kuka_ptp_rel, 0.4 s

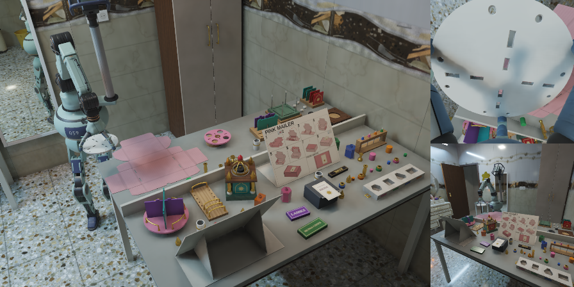R joints -25 28 101 -3 47 -86, 449 213 188, -1 0 -100, -40 92 0, 142, tips 0 -96 137, 85 49 136, -84 48 136. Torso joints 308. Base. Camera 2143 673 1271, -83 7 -56, 11 99 -4

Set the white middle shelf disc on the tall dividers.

PTP_REL {A1 -0.03, A2 0.08, A3 -0.10, A4 -0.02, A5 0.05, A6 0.04}
SET_base({forward 8.9, left -46.1, turn_left -3.39})
